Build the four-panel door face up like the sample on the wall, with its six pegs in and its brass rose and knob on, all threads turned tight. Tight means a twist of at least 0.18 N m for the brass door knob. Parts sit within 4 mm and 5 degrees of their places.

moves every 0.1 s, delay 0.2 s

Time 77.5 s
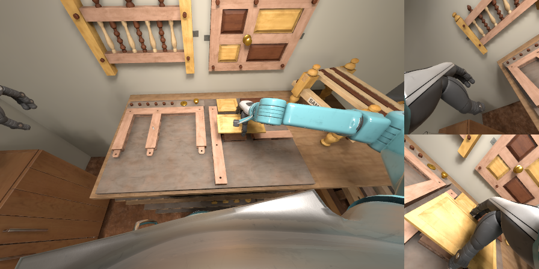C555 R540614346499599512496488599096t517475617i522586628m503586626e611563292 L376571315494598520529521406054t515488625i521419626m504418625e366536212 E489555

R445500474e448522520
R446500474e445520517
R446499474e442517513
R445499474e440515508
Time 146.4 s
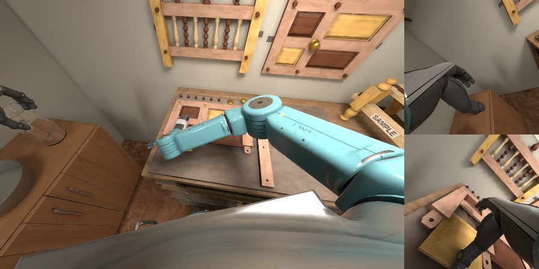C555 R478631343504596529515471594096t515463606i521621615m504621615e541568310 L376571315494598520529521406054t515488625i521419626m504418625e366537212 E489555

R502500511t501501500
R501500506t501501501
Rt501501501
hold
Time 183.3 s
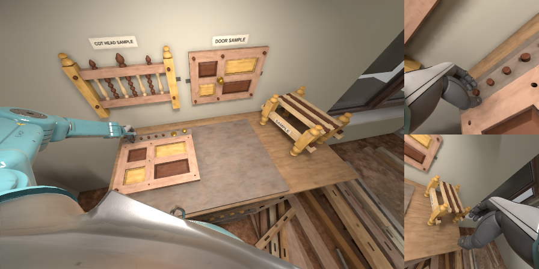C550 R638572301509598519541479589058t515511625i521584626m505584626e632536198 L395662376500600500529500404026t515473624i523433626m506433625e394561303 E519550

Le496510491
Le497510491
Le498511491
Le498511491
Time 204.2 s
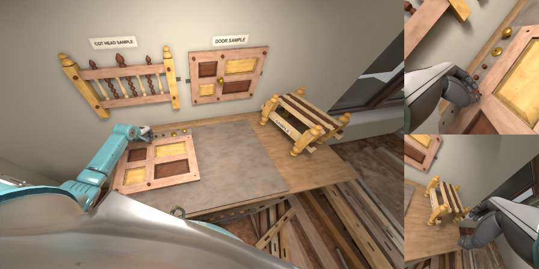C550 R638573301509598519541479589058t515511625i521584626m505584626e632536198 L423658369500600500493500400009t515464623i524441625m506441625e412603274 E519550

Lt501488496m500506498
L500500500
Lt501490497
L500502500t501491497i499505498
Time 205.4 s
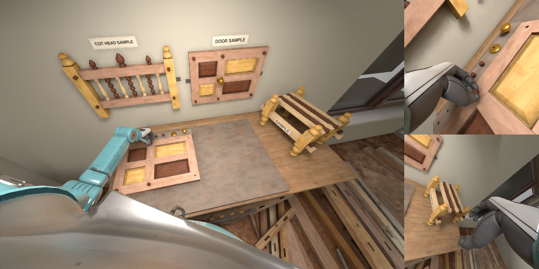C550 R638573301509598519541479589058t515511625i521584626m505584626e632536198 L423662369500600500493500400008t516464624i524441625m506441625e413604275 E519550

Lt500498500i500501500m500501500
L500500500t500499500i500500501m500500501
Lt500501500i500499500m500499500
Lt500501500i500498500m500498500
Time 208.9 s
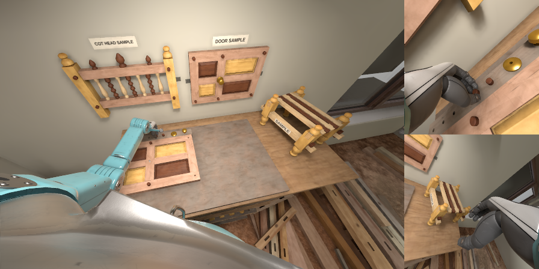C550 R638573301509598519541479589058t515511625i521584626m505584626e632536198 L428662383501600500519500402012t515467624i524440625m506440625e426603287 E519550

L500495500t501485495m499507497
L500487500t501487496
L503477497500501500500t501489496m500505498
L508469491500502500500i498506498
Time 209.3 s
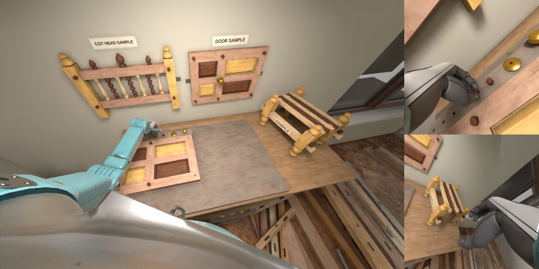C550 R638573301509598519541479589058t515511625i521584626m505584626e632536198 L428661383501600500519500402007t516464623i524441625m506442624e426603287 E519550

L519473481500506501500t500490497
L531487468499510501500t500491497
L540497460499513500500m500504499
L542500458500513500500i499505499
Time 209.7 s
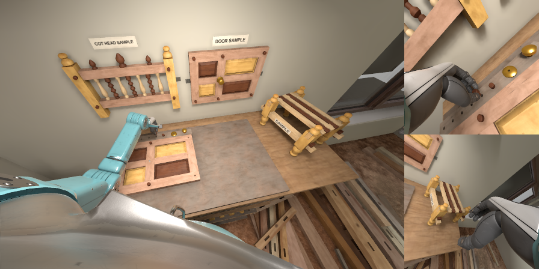C550 R638573301509598519541479589058t515511625i521584626m505584626e632536198 L432650379500600500515500401007t516464623i524441625m506442624e423605283 E519550

L543501458500513500500
L542501458500513500500t500492497
L542501458499513500500t500493498
L542501458499514500500t500494498i499505498m500503498
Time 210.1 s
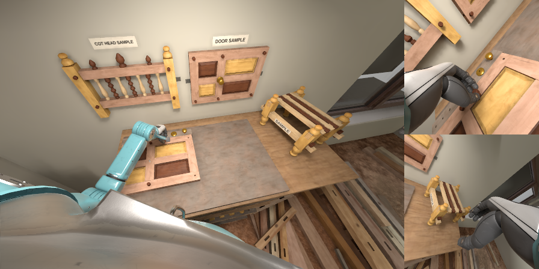C550 R638573301509598519541479589058t515511625i521584626m505584626e632536198 L450649361499600501496501400008t515464624i524441625m506442625e423610269 E519550

L542500459500514500500t500494499i499504499m500503499
L541500459500513499500t500495499m500502499
L541500459499513499500t500494498
L542501458499513500500
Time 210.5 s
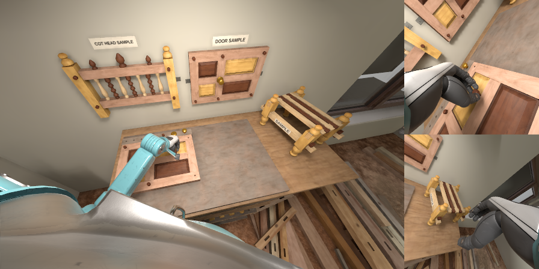C550 R638573301509598519541479589058t515511625i521584626m505584626e632536198 L468650343499600501476500403008t515465624i524441625m506442624e425612258 E519550

L539504461500512500500t500496499i500502499m501501500
L534508466500511500500t500497499e504500487
L524513476500508500500t500496499e499499495
L511518489i499503499m500502499
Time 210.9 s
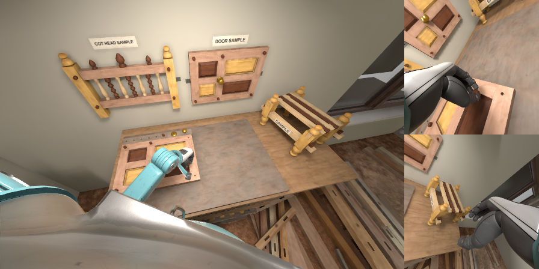C550 R638573301509598519541479589058t515511625i521584626m505584626e632536198 L485650326499600501459500409008t515465624i524441626m506442625e428613249 E519550

L502515498
L500507500
hold
Lt500495499
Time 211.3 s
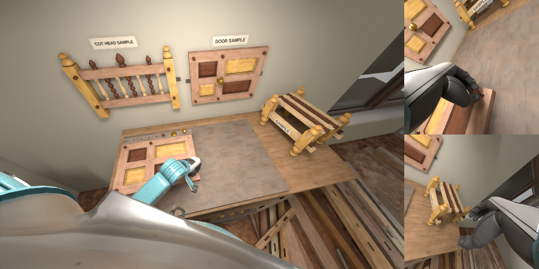C550 R638573301509598519541479589058t515511625i521584626m505584626e632536198 L491656319499600501453500412009t515465624i524441625m506442625e428613247 E519550

hold
L500501500499501500500m500502499
L500504500
L500506500499501499500t500496499
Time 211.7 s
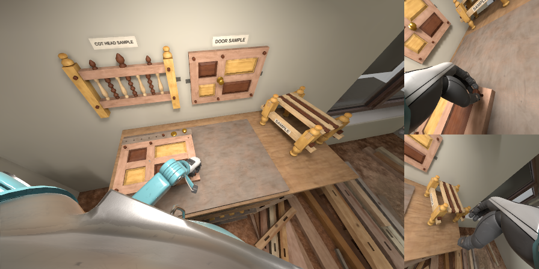C550 R638573301509598519541479589058t515511625i521584626m505584626e632536198 L491657319499600501453500412009t515465624i524441625m506442625e428613247 E519550

L501506500
L500505500t500497499
Li499502499m500501500
hold
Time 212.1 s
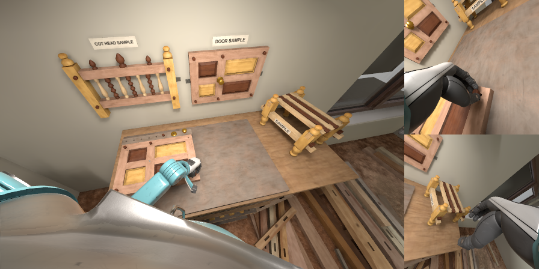C550 R638573301509598519541479589058t515511625i521584626m505584626e632536198 L491659319500600499451499413009t515465624i524441625m506442625e428613248 E519550

hold
L500503500t501495499m500502499
L500506500t501494498i500503499m500503498
L500507500
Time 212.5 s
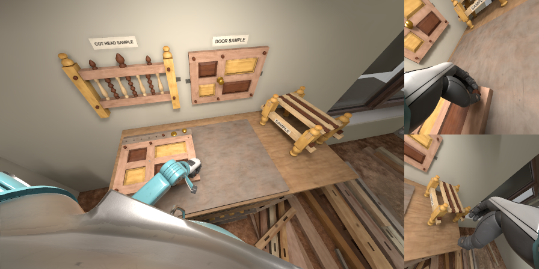C550 R638573301509598519541479589058t515511625i521584626m505584626e632536198 L491659319500600499451499413010t515466624i523441625m506441625e428613247 E519550

L500507500m500503499
Lt500493498i499504499
Lt501491498m500504499
Lt501490497i499504499m500504498
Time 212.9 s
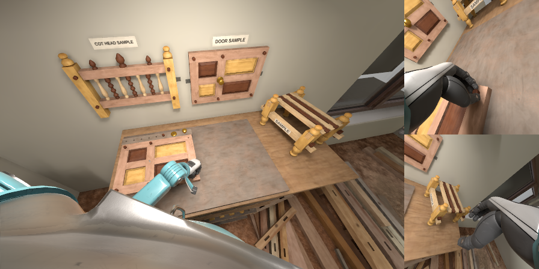C550 R638573301509598519541479589058t515511625i521584626m505584626e632536198 L491662319500600499451499413009t515465624i524441625m507442625e428613247 E519550

hold
Lt500494498i500503499m500503499
Lt500498500i500501500m500501500
Lt500501500i500499500m500499500
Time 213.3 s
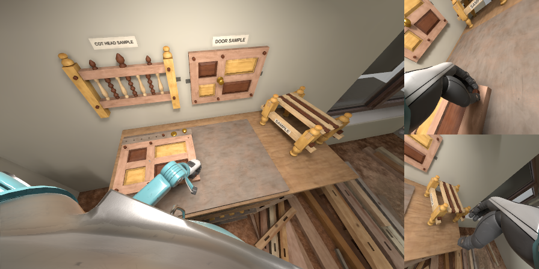C550 R638573301509598519541479589058t515511625i521584626m505584626e632536198 L491662319500600499451500413008t516465624i524441625m507442625e428613247 E519550

Lt500501500i500498500
L500500500t500502500i500498500m500498500
Lt500502500i500497500m500497500
Lt500506500i500494500m500492500
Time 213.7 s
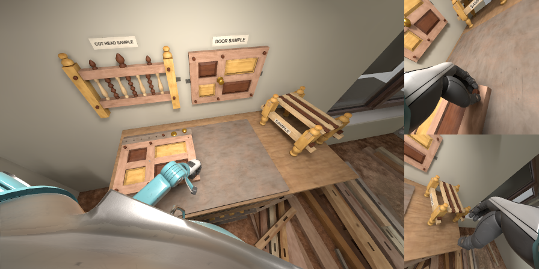C550 R638573301509598519541479589058t515511625i521584626m505584626e632536198 L491662319500600499451499413012t515467624i524440625m507441625e428613247 E519550

hold
Li500496500
Lt500502500
Li500499500
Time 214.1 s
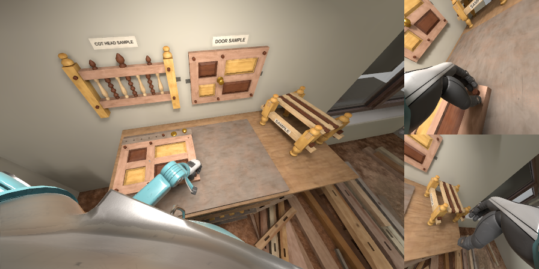C550 R638573301509598519541479589058t515511625i521584626m505584626e632536198 L491662319500600499451499413023t515472624i524434625m507434625e428613247 E519550

Lt500501500
L500498500
L500489501
L497481504500499500500
L486480517500494500500
L474485532500490500500
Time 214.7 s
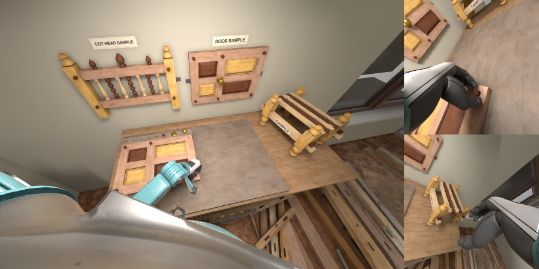C550 R638573301509598519541479589058t515511625i521584626m505584626e632536198 L491660319500600499451499413026t515473624i524433625m507433625e428613247 E519550

L466492543500487500500
L462498548500485500500
L460500550500485500500
L460500550500485500500
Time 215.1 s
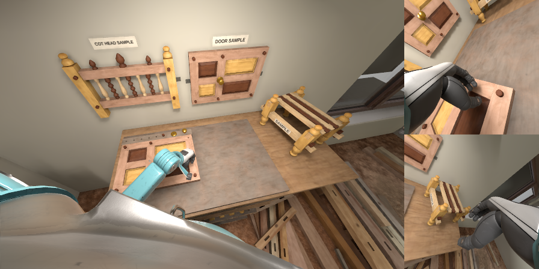C550 R638573301509598519541479589058t515511625i521584626m505584626e632536198 L482654331500600499463500407026t515473624i524433625m507433625e426613253 E519550

L461500550500484500500
L461500549501484501500
L460499549501485501500
L460499549500485500500
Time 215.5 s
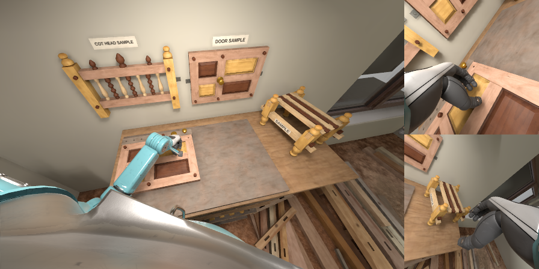C550 R638573301509598519541479589058t515511625i521584626m505584626e632536198 L465654353501600499485499401026t515473624i524433625m507433625e427611265 E519550

L461500549500485500500
L464501546501486500500
L472507536501489501500
L481515523501493501500
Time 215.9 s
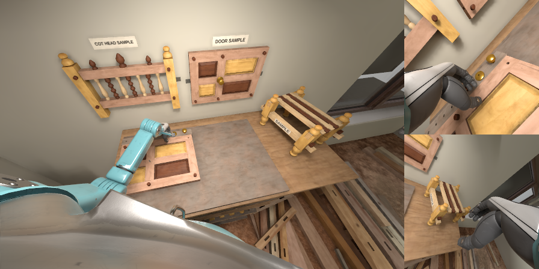C550 R638573301509598519541479589058t515511625i521584626m505584626e632536198 L448654374501600499508499400026t515473624i524433625m507433625e428607280 E519550

L491519511
L497519503500499500500
L500512500
hold
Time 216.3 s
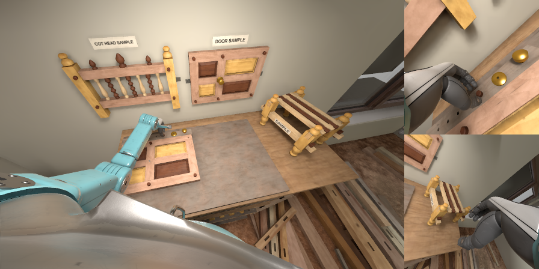C550 R638573301509598519541479589058t515511625i521584626m505584626e632536198 L439659385501600499519499402026t515473624i524433625m507433625e431603290 E519550

hold
hold
Lt500496500i500504500m500504500
hold
Lt500496500i500504500m500504500
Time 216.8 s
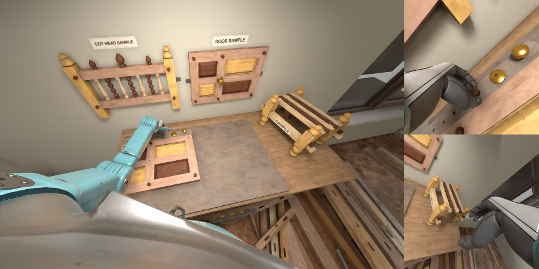C550 R638573301509598519541479589058t515511625i521584626m505584626e632536198 L439662385501600499519499402026t515473624i524433625m507433625e431603290 E519550

Lt500496500i500504500m500504500
Li500504500m500504500
Lt500496500i500504500m500504500
Lt500498500i500501500m500501500
